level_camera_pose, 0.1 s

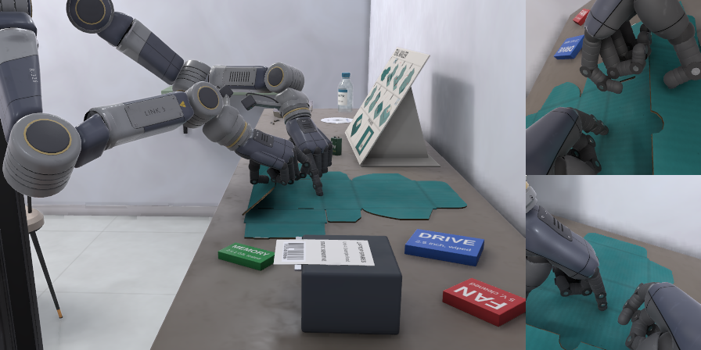R 33 305 1075, 17 90 39, 98 -13 -14, 29, tips 16 17 107, 16 78 107, 6 43 74, -10 40 66, -22 39 59. L 83 329 1149, 0 100 1, -44 -1 90, 73, tips 15 12 123, 15 -108 123, 6 -43 74, -10 -40 66, -22 -39 60. Base. Camera 342, 0 26 97, 100 1 0
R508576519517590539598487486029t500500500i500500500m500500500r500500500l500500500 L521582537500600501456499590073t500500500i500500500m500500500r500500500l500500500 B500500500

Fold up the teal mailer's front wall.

R505575519517592536598487487028t499501499l500500499 L520586538499600502458498591057t501495501i504510504l501501501
